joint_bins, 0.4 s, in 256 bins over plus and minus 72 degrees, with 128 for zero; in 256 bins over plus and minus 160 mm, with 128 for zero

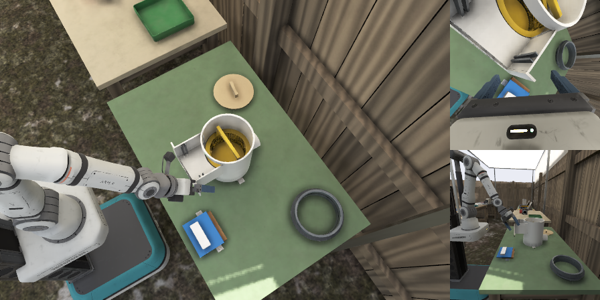R joints 21 10 137 -33 -5 -40, 505 -157 179, 58 -17 -80, 62 -55 56, 110. Torso joints 451. Camera 448 -445 1237, 18 32 -93, 87 -49 0

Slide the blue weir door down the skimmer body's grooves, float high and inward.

146 139 135 115 98 151 255 128
